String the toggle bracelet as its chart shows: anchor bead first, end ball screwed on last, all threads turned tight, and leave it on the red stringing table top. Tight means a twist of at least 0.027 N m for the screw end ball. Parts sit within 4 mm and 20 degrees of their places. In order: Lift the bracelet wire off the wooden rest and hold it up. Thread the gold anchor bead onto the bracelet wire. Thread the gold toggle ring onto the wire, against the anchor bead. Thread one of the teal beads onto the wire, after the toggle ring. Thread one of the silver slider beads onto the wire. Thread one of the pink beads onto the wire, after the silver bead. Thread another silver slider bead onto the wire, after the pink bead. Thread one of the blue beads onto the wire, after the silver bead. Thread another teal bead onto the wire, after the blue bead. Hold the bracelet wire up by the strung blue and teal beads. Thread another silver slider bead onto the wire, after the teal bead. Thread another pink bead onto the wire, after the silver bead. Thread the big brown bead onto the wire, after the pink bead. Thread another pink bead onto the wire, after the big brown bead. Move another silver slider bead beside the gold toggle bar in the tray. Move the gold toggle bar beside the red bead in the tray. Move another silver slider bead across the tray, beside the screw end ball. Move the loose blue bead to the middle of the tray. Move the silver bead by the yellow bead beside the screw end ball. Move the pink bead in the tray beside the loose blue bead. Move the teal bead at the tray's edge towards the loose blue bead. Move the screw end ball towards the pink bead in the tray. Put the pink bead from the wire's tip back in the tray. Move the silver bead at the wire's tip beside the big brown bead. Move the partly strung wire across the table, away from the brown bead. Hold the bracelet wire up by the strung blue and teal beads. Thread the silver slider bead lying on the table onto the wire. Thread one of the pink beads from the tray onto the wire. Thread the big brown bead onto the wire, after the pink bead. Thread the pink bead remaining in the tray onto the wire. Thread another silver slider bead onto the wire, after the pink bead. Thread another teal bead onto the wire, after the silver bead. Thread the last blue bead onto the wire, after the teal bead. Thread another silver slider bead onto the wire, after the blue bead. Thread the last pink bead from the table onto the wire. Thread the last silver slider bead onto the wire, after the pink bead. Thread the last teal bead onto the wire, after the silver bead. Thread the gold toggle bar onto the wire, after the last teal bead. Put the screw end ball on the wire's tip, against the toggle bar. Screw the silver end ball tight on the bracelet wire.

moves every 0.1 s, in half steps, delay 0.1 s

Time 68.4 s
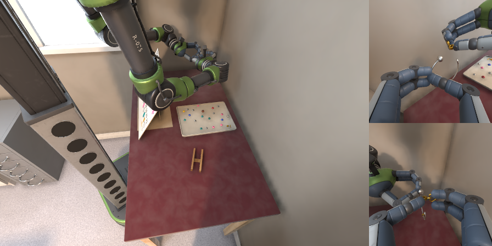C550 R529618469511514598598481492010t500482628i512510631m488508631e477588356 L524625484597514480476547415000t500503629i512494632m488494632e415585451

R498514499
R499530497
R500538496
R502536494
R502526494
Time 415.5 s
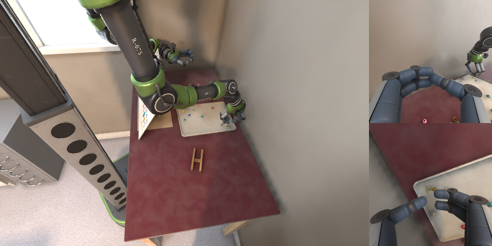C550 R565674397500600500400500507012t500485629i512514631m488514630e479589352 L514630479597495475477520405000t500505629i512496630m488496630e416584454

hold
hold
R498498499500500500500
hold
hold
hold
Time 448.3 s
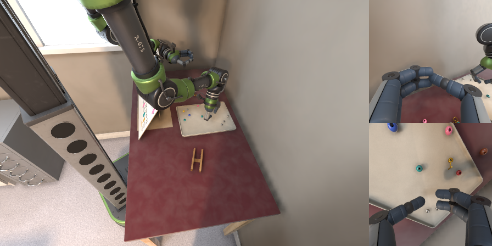C550 R538672409519597518553475581018t500482629i512517631m488517631e478588356 L514630479597495475477520405000t500505629i512496630m488496630e416584454

R394504514505578517500
R401508514501578522500
R410510513497576525500
R425514513494576528500
R439518509491572531500
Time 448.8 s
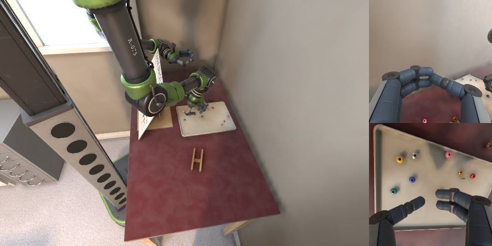C550 R519673412517598511588480543018t500482629i512517631m488517631e471590351 L514630479597495475477520405000t500505629i512496630m488496630e416584454

R459518506489562530500
R475514504491548524500
R489508502494530517500
hold
hold
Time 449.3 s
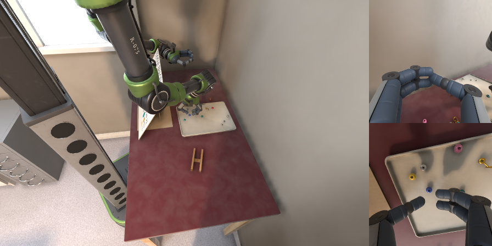C550 R510676413502600501600498506018t500482629i512517631m488517631e473589353 L514630479597495476477519405000t500505629i512496630m488496630e416584454

hold
hold
hold
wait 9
R499502497
R498510499500500504500
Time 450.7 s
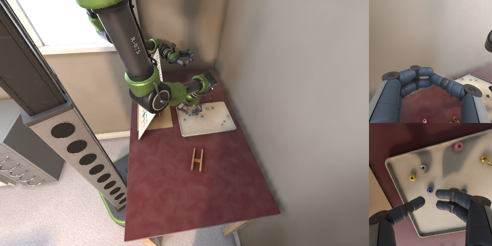C550 R510676413500600500600500504018t500482629i512517631m488517631e474589354 L514630479597495475477520405000t500505629i512496630m488496630e416584454

R497522501500500506500
R499528502
R498530499500500504500
R500524500
R499518497
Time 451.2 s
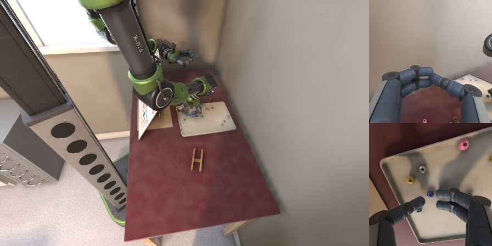C550 R510681414497600500600503504018t500482629i512517631m488517631e476589356 L514631479597495476477519405000t500505629i512496630m488496630e416584454

hold
hold
hold
Rt500504500i500496500m500496500
Ri500495500m500495500
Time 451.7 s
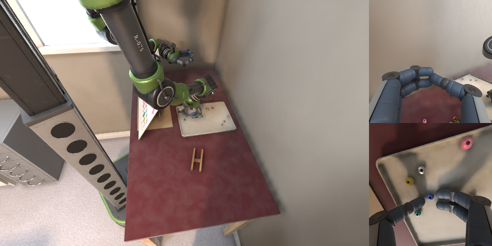C550 R510682414497600500600503504018t500482629i512517631m488517631e477588357 L514630479597495475477520405000t500505629i512496630m488496630e416584454

Rt500504500i500495500
Rt500504501i500495500m500495500
Rt500504501i500495500m500495500
Rt500504501i500495500m500495500
Rt500499500i500501500m500495500
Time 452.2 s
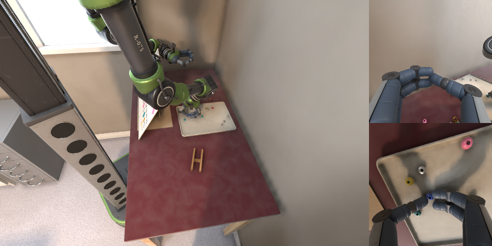C550 R510682414497600500600503504005t500488629i512511631m488510631e477588357 L514630479597495475477520405000t500505629i512496630m488496630e416584454

Ri500501499m500495500
Rt500502498i500497498m500500499
Rt500504499i500496499m500500499
hold
hold
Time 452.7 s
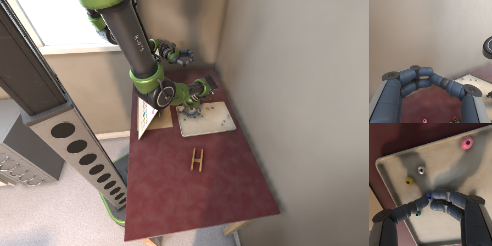C550 R510682414497600500600503504003t500488628i512511630m488506630e477588357 L514630479597495475477520405000t500505629i512496630m488496630e416584454

hold
R499496497
R499490497
R499480497
R498472499i500495498
